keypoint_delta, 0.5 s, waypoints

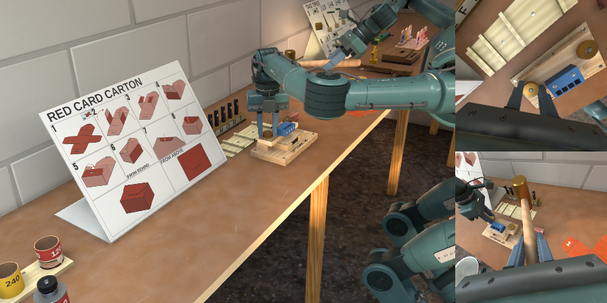R 286 415 1329, -74 67 2, 3 0 100, 23. L 92 545 1149, 0 100 0, 100 0 5, 29. Base. Camera 613, -2 47 88, 100 4 0

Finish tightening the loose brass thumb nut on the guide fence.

R503500499496495523495495478 L499498497474501458528501541 B500500500
